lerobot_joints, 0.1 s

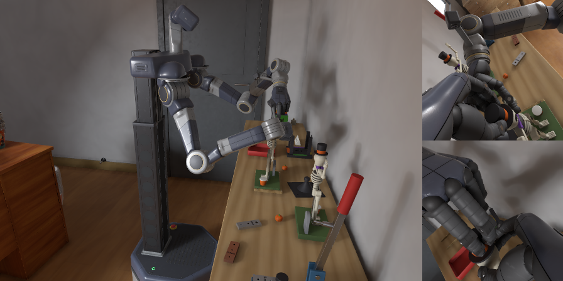R joints 38 40 -31 83 90 -89 13, 496 -111 260, -40 82 -41, 90 44 0, 29, tips 16 23 124, 24 68 125, 7 66 125, -10 43 55, -22 42 51. L joints -9 71 -31 68 61 -99 -30, 494 -106 304, 0 0 -100, -6 100 0, 19, tips 19 -31 124, 23 -66 125, 5 -63 125, -11 -43 56, -22 -41 51. Torso joints 602. Base. Camera 434 -1328 648, -16 92 -35, 98 18 1
{"right_j1.pos": 38.1, "right_j2.pos": 40.3, "right_j3.pos": -31.4, "right_j4.pos": 82.7, "right_j5.pos": 90.0, "right_j6.pos": -89.4, "right_j7.pos": 13.4, "right_grip.pos": 30, "right_thumb_x.pos": 16.4, "right_thumb_y.pos": 23.1, "right_thumb_z.pos": 124.3, "right_index_x.pos": 23.8, "right_index_y.pos": 67.8, "right_index_z.pos": 125.3, "right_middle_x.pos": 7.1, "right_middle_y.pos": 65.7, "right_middle_z.pos": 124.7, "right_ring_x.pos": -9.8, "right_ring_y.pos": 43.0, "right_ring_z.pos": 55.5, "right_little_x.pos": -21.9, "right_little_y.pos": 42.2, "right_little_z.pos": 50.6, "left_j1.pos": -8.8, "left_j2.pos": 71.2, "left_j3.pos": -30.6, "left_j4.pos": 68.5, "left_j5.pos": 61.4, "left_j6.pos": -99.0, "left_j7.pos": -30.0, "left_grip.pos": 20, "left_thumb_x.pos": 19.4, "left_thumb_y.pos": -30.7, "left_thumb_z.pos": 124.2, "left_index_x.pos": 23.2, "left_index_y.pos": -66.5, "left_index_z.pos": 125.5, "left_middle_x.pos": 5.2, "left_middle_y.pos": -63.4, "left_middle_z.pos": 124.6, "left_ring_x.pos": -10.6, "left_ring_y.pos": -43.0, "left_ring_z.pos": 56.2, "left_little_x.pos": -22.0, "left_little_y.pos": -41.4, "left_little_z.pos": 51.1, "t1.pos": 601.9, "forward.pos": 0.0, "left.pos": 0.0, "turn_left.pos": 0.0}

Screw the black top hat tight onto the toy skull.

{"right_j1.pos": 38.0, "right_j2.pos": 40.3, "right_j3.pos": -31.4, "right_j4.pos": 82.3, "right_j5.pos": 90.0, "right_j6.pos": -89.5, "right_j7.pos": 12.8, "right_grip.pos": 15, "right_thumb_x.pos": 15.7, "right_thumb_y.pos": 63.2, "right_thumb_z.pos": 107.3, "right_index_x.pos": 20.9, "right_index_y.pos": 45.9, "right_index_z.pos": 117.3, "right_middle_x.pos": 6.1, "right_middle_y.pos": 51.2, "right_middle_z.pos": 119.1, "right_ring_x.pos": -9.9, "right_ring_y.pos": 43.1, "right_ring_z.pos": 55.1, "right_little_x.pos": -21.6, "right_little_y.pos": 42.2, "right_little_z.pos": 50.7, "left_j1.pos": -9.2, "left_j2.pos": 71.9, "left_j3.pos": -30.0, "left_j4.pos": 66.4, "left_j5.pos": 63.9, "left_j6.pos": -100.0, "left_j7.pos": -34.5, "left_grip.pos": 4, "left_thumb_x.pos": 9.4, "left_thumb_y.pos": -58.7, "left_thumb_z.pos": 112.2, "left_index_x.pos": 21.2, "left_index_y.pos": -47.5, "left_index_z.pos": 119.5, "left_middle_x.pos": 5.8, "left_middle_y.pos": -52.1, "left_middle_z.pos": 119.9, "left_ring_x.pos": -10.8, "left_ring_y.pos": -43.3, "left_ring_z.pos": 56.1, "left_little_x.pos": -21.2, "left_little_y.pos": -40.6, "left_little_z.pos": 51.8, "t1.pos": 601.9, "forward.pos": 0.0, "left.pos": 0.0, "turn_left.pos": 0.0}
